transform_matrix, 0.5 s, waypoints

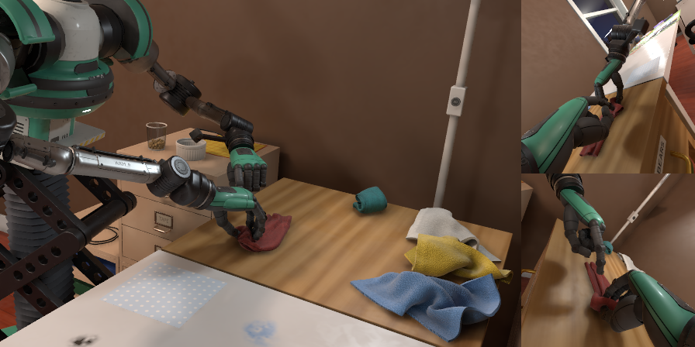R 494 -71 200, 25 25 -94, 66 67 35, 8, tips 16 39 122, 21 61 124, 4 62 124, -13 60 122, -28 62 109. L 458 36 215, 20 -39 -90, -42 80 -44, 0, tips 33 -78 95, 28 -110 121, 5 -41 64, -10 -37 59, -22 -38 54. Base. Camera 748 -1023 670, -22 92 -33, 97 25 7
right matrix: -0.710 0.659 0.248 0.494 0.704 0.666 0.246 -0.071 -0.003 0.350 -0.937 0.200; gripper: 0.008; thumb: 0.016 0.039 0.122; index: 0.021 0.061 0.124; middle: 0.004 0.062 0.124; ring: -0.013 0.060 0.122; little: -0.028 0.062 0.109
left matrix: -0.888 -0.416 0.197 0.458 -0.460 0.798 -0.390 0.036 0.005 -0.437 -0.900 0.215; gripper: 0.000; thumb: 0.033 -0.078 0.095; index: 0.028 -0.110 0.121; middle: 0.005 -0.041 0.064; ring: -0.010 -0.037 0.059; little: -0.022 -0.038 0.054
base: 0.000 0.000 0.000

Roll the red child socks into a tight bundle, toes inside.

right matrix: -0.710 0.677 0.192 0.497 0.704 0.685 0.188 -0.071 -0.004 0.269 -0.963 0.203; gripper: 0.000; thumb: 0.017 0.045 0.120; index: 0.021 0.055 0.123; middle: 0.004 0.058 0.124; ring: -0.013 0.058 0.121; little: -0.028 0.058 0.109
left matrix: -0.888 -0.416 0.197 0.458 -0.460 0.798 -0.390 0.036 0.005 -0.437 -0.899 0.215; thumb: 0.033 -0.079 0.095; ring: -0.009 -0.038 0.059; little: -0.022 -0.038 0.055
